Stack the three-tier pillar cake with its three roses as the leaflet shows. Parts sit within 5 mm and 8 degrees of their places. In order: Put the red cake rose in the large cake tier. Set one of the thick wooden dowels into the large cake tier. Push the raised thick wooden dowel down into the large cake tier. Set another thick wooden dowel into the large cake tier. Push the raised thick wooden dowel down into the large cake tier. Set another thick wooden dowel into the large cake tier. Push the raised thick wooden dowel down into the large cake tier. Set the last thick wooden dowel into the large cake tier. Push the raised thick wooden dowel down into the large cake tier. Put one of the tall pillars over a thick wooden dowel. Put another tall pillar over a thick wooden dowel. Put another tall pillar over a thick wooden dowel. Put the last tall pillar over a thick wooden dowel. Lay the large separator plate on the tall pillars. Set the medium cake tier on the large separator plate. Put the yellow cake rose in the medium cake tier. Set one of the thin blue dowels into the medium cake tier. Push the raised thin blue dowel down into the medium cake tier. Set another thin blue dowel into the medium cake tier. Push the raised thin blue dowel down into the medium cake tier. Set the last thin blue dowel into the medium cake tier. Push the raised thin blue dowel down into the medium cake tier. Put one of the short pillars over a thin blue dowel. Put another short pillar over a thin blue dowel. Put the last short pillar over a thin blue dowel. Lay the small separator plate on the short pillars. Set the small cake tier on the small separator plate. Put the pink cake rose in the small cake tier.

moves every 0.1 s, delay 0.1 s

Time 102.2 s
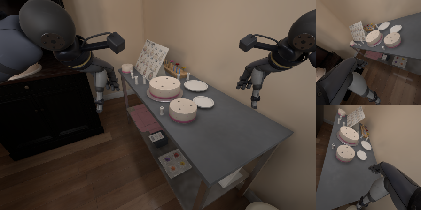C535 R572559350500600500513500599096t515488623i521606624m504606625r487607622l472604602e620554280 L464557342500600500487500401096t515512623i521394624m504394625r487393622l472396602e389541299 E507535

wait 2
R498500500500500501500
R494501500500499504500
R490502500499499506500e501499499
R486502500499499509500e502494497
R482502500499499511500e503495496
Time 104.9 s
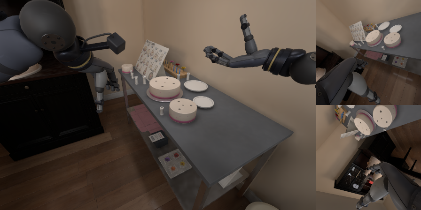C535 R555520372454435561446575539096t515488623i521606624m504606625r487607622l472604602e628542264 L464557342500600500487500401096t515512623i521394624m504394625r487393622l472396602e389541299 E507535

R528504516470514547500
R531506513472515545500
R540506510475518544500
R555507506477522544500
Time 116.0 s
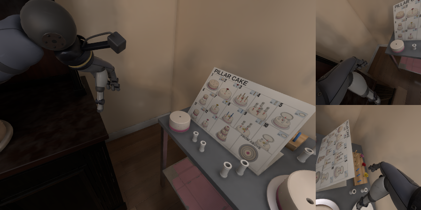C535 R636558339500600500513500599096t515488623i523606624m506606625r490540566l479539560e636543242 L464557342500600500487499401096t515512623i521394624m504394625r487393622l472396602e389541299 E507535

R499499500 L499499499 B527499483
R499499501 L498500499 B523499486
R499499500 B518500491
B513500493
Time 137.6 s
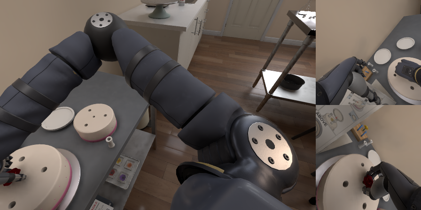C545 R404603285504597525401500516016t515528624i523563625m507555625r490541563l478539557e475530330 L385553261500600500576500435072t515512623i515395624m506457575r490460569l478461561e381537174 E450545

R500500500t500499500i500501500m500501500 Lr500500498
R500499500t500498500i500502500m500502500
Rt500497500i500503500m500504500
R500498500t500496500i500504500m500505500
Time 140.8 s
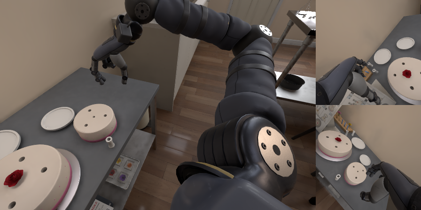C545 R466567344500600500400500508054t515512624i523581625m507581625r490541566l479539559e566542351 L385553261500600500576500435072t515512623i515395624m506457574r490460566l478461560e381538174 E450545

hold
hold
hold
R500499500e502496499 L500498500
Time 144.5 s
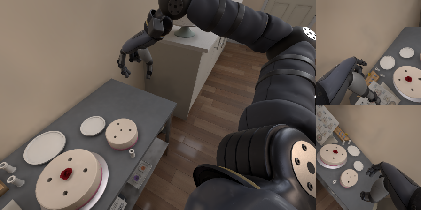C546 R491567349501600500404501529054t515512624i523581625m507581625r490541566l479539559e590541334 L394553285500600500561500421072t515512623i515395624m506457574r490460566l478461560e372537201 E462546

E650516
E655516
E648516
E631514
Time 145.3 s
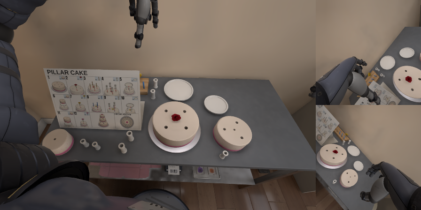C553 R600565297500600499479501598054t515512624i523581625m507581625r490541566l479539559e635539203 L496551351500600500460500408072t515512623i515395624m506457574r490460566l478461560e413535330 E523553

hold
hold
hold
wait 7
L493507510500497501500t500496501i500510502
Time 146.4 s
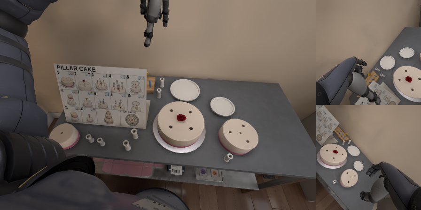C553 R602565294500600499482501598054t515512624i523581625m507581625r490541566l479539559e634539199 L500550351500600500457500410072t515512623i515395624m506457574r490460566l478461560e416535332 E525553

L484515520501493501500t500488502i500517502
L477523529501489502500t500489501i500516501
L473528534501487502500t500487500i500511500
L472531536501485503500t500490500i500511500
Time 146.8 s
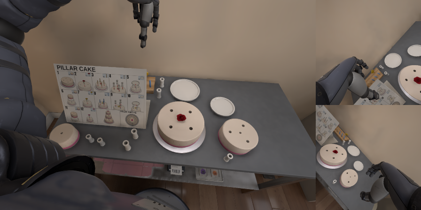C553 R602565294500600499482501598054t515512624i523581625m507581625r490541566l479539559e634539199 L493558360497600500468500405052t515501625i515411626m506457574r490460566l478461560e412538331 E525553

L473531535501483503500t500489500i500512500
L474532534501482504500t500488500i500511500
L474533533501482504500t500489500i500505500e497509499
L475534532501481504500t500490500i500505500e499506500
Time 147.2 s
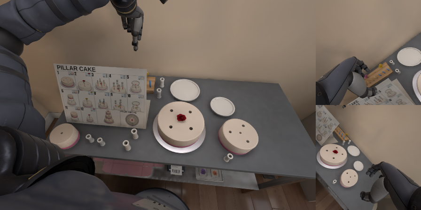C553 R602565294500600499482501598054t515512624i523581625m507581625r490541566l479539559e634539199 L481571375492600500493499400032t515488625i515424626m506457574r490460566l478461560e408545330 E525553

L476535531500481504500t499500500i500501500e504507503
L478535529500481504500t501488498i502517497m500500499r500500498l501500499
L478536528500482504500t500498500i500502500m500499500r500500499l501500500
L479538527500482504500t500496500
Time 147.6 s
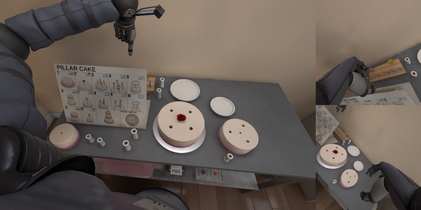C553 R602565294500600499482501598054t515512624i523581625m507581625r490541566l479539559e634539199 L471586388487599497521499402019t515479624i516433625m506457574r490460566l479461559e409548331 E525553

L480540527499481504500r500500501
L481542526499481504500
L482544524499482503500
L483547522499483503500
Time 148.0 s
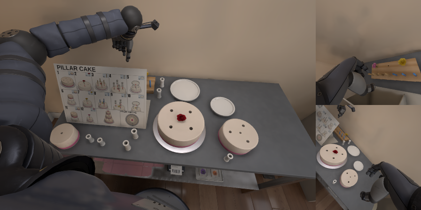C553 R602565294501600499482501598054t515512624i523581625m507581625r490541566l479539559e634539199 L462604399483598491547500412021t515478624i516429626m506456574r490460566l479461560e415554334 E525553

L485549519498483503500e524515509
L488551516498484503500
L491550513499485503500
L495544508499488502500
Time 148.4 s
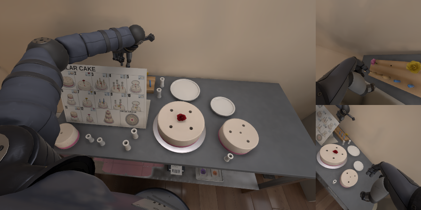C553 R602564294501600499482501598054t515512624i523581625m507581625r490541566l479539559e634539199 L456625407482597483567499426021t515478624i515429626m506456574r490460566l479461560e425561338 E525553

L498534504500492501500
L499519501
L500506499500499500500
hold
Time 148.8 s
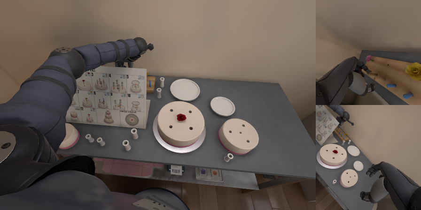C553 R602564294500600499482501598054t515512624i523581625m507581625r490541566l479539559e634539199 L455637408483597481574500433021t515478624i515429626m506456574r490460566l479461560e434569339 E525553

L500499500
hold
hold
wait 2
Le502492502
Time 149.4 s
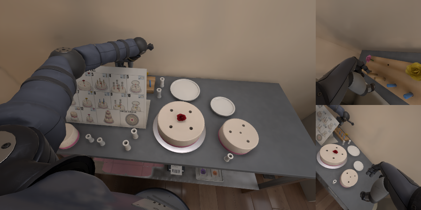C553 R602564294500600499482501598054t515512624i523581625m507581625r490541566l479539559e634539199 L455637408483597481574500433021t515478624i515429626m506456574r490460566l479461560e434569339 E525553

Le503486503
R500500500 Le503484503
Le505486504
Le505485503
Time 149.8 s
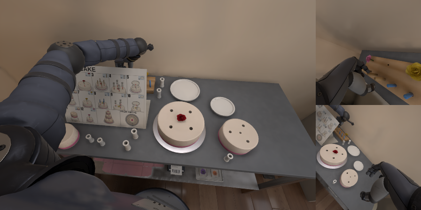C553 R602564294500600499482501598054t515512624i523581625m507581625r490541566l479539559e634539199 L455637408483597481574500433021t515478624i515429626m506456574r490460566l479461560e435564340 E525553

Le506486503
Le507486503
hold
R500500500
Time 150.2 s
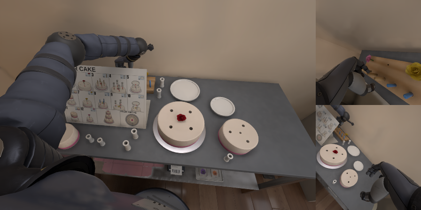C553 R602565294500600499482501598054t515512624i523581625m507581625r490541566l479539559e634539199 L455637409483597481574500433021t515478624i515429626m506456574r490460566l479461560e437558341 E525553

hold
hold
L500509500t500494500i499505500
L499518500
L500522500t500494500i500506500e508510500
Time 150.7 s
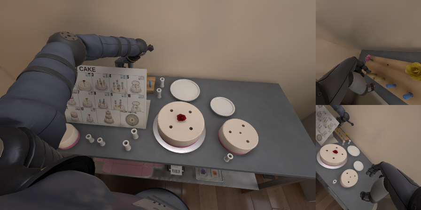C553 R602564294500600499482501598054t515512624i523581625m507581625r490541566l479539559e634539199 L455640409483597480574500433017t515475625i515431626m506456574r490460566l479461560e438559341 E525553

L500519500t500495500i500506500
L500511500t500496500i501506500
L500503500t500496500i501506500
L500500500t500495500i501507500
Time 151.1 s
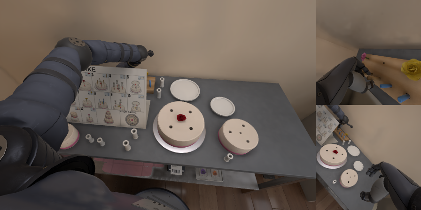C553 R602564294500600499482501598054t515512624i523581625m507581625r490541566l479539559e634539199 L455646409483597480574500433008t515469625i515438626m506456574r490460566l479461560e441562341 E525553

Lt500495500i501506500
Lt500495500i501506500
Lt500497499i500504499
Lt501492497i501509496m500500498r500500498l500500499
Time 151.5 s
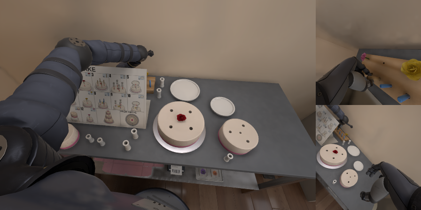C553 R602564294500600499482501598054t515512624i523581625m507581625r490541566l479539559e634539199 L455646409483597481574500433002t515466625i516442627m506456574r490460566l479461560e441563341 E525553

Lt501487495i502514494m500500497r500500497l500500497
Lt502485495i503515494m500500497
Lm500500497r500500497
Li502514495m500500497r500500497l501500498
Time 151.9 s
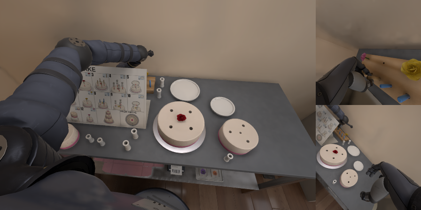C553 R602564294500600499482501598054t515512624i523581625m507581625r490541566l479539559e634539199 L455646409483597481574500433001t515465624i517444625m506456571r490460563l479461557e441562341 E525553

Lm500500497l501499498
Lm500500497r500500497l501499498
Lm500500497r500500497l500500498
L500498500
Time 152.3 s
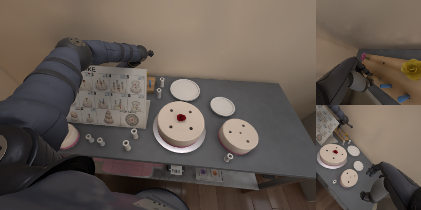C553 R602564294500600499482501598054t515512624i523581625m507581625r490541566l479539559e634539199 L455646409483597481574500433001t515465624i516444626m506456568r490460560l479460555e441563341 E525553

L500487500m500500497r500499497l500500498
L501473500
L505461503501503500500
L511455505500506500500m500499498r499499499l500499499e494474500
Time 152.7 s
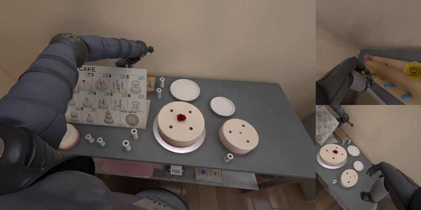C553 R602564294500600499482501598054t515512624i523581625m507581625r490541566l479539559e634539199 L455639409483597481574500433001t515465624i516444626m506456565r491459557l479460552e439559341 E525553

L519453503500509500500e499472501
L527454499500511501500
L533459493500513500500r500498499l500499499
L538466486499514500500
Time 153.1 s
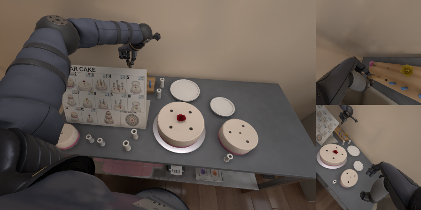C553 R602565294500600499482501598054t515512624i523581625m507581625r490541566l479539559e634539199 L464620410480597484564501423001t515465624i516444626m506455563r490459557l478459552e437549341 E525553

L541473479499514500500
L543481474500515500500e506484499
L544488469500515500500e507486499
L543494466500516500500e508491500
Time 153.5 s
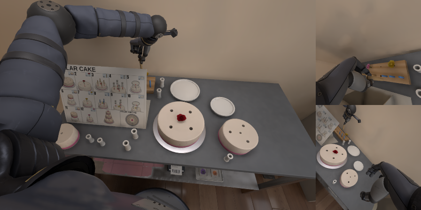C553 R602564294500600499482501598054t515512624i523581625m507581625r490541566l479539559e634539199 L482609400477597489545501411001t515465624i516444626m506455563r490457556l478458551e438541341 E525553

L541499465500516500500e508494500
L540503463499515500500e512497501
L539506462499515500500e513498501
L537509460499515500500e514499501
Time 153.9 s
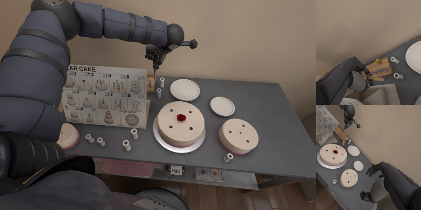C553 R602564294500600499482501598054t515512624i523581625m507581625r490541566l479539559e634539199 L500609385474597494523501403001t515465624i516444626m506455563r490457556l478458551e442538341 E525553

L533513459500514500500e516503502
L531515457500514499500e516505502
L526518456499513499500e518504501
L519519456499511500500e516507501
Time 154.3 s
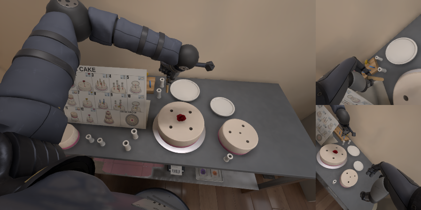C553 R602565294500600499482501598054t515512624i523581625m507581625r490541566l479539559e634539199 L514615367474597500502501400001t515465624i516444626m506455563r490457556l478458551e449539342 E525553

L509518462500509500500e510508501
L501515470500507500500
L497508484
L498503495
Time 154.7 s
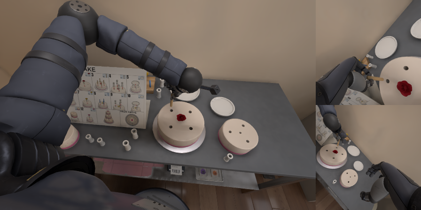C553 R602564294500600499482501598054t515512624i523581625m507581625r490541566l479539559e634539199 L517621352474597503490501401001t515465624i516444626m506455563r490457556l478458551e454541342 E525553

hold
hold
hold
hold
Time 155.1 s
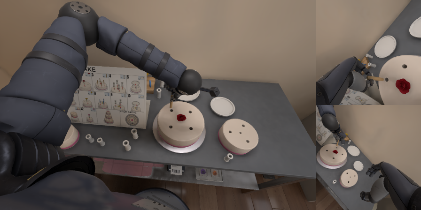C553 R602564294500600499482501598054t515512624i523581625m507581625r490541566l479539559e634539199 L517622352474597503490500401001t515465624i516444626m506455563r490457556l478458551e454542342 E525553

hold
L501503498500500499500
L503507496500500498500
L503509497500500498500
L501510499
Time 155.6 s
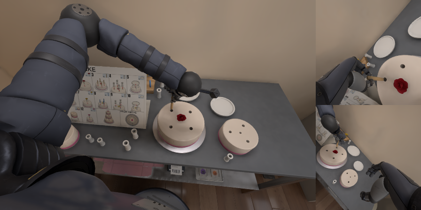C553 R602564294500600499482501598054t515512624i523581625m507581625r490541566l479539559e634539199 L517624351476597503490501401001t515465624i516444626m506455563r490457556l478458551e454543342 E525553

L500512500
L500512499
L500508500
hold
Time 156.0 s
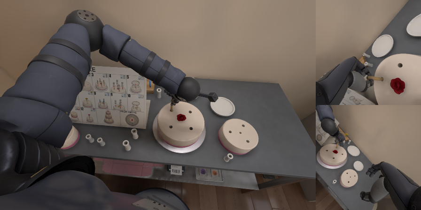C553 R602564294500600499482501598054t515512624i523581625m507581625r490541566l479539559e634539199 L518628351476597503490501401001t515465624i516444626m506455563r490457556l478458551e455546342 E525553

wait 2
Rt501500500i500501500
Rt516508501i501511499m500505501r500499501
Rt542528494i502529494m500520502r500497515l500498505
Rt553551478i503547484m499545496r496523547l497507528
